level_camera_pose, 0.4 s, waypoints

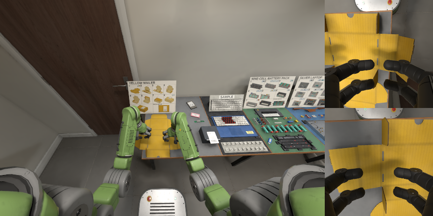R 70 743 352, -9 100 0, -100 -9 -1, 47, tips 19 -32 130, 18 31 131, -18 32 131, -18 -32 131. L -129 700 356, 14 99 0, -99 14 0, 13, tips 19 14 130, 18 -15 131, -18 -15 131, -18 16 131. Base. Camera 809, 0 75 66, 100 0 0
R517686338491600500400491499047t500500500i500500500m500500500r500500500 L468675339514599500401514500013t500500500i500500500m500500500r500500500 B500500500

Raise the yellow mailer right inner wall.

R533683342482598500402482499048m500501500 L483674339512599500401512500009t500499499i500506497m500507497r500493498
